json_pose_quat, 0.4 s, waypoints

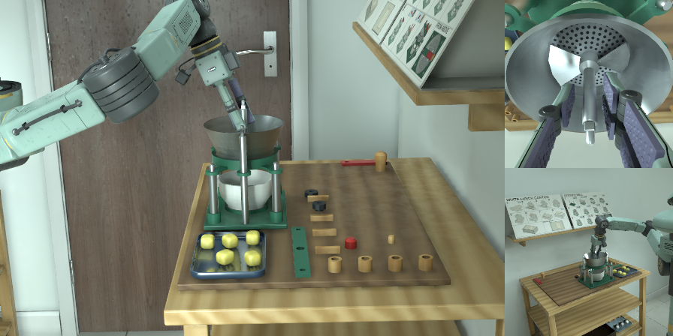R 684 156 212, 39 -3 -92, 10 99 1, 30. Base. Camera 741 -1438 589, -2 96 -29, 100 1 -3
{"arm": {"position": [0.684, 0.156, 0.212], "rotation": [0.197, 0.051, 0.979, -0.004], "gripper": 0.030}, "base": [0.000, 0.000, 0.000]}

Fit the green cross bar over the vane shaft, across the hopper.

{"arm": {"position": [0.714, 0.149, 0.242], "rotation": [0.180, 0.162, 0.970, -0.015], "gripper": 0.042}}
